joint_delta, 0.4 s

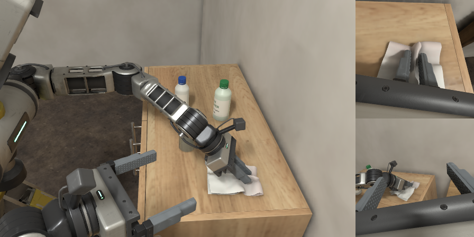R joints 34 43 14 135 -115 72 12, 448 -241 250, 88 47 -7, 47 -88 1, 110. L joints 89 7 -89 65 -124 58 51, 658 -37 21, 68 -21 -71, -29 -96 0, 16. Torso joints 216. Camera 443 -560 610, 5 80 -60, 100 -7 0

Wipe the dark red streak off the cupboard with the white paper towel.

L512508507517507514502564
